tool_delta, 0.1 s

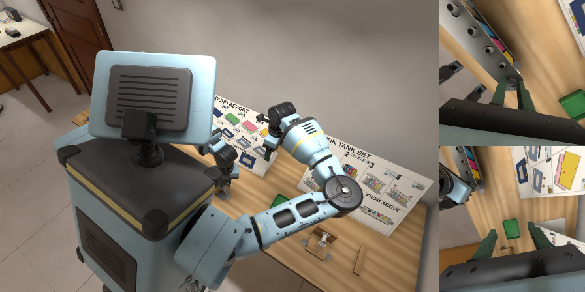R 206 746 578, 0 100 0, 57 0 82, 65. L 21 930 538, 0 100 -2, 100 0 6, 23. Base. Camera 1037, 0 77 63, 100 1 0

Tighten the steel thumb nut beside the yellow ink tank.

R500500500 L501499500500500555494 B500500500
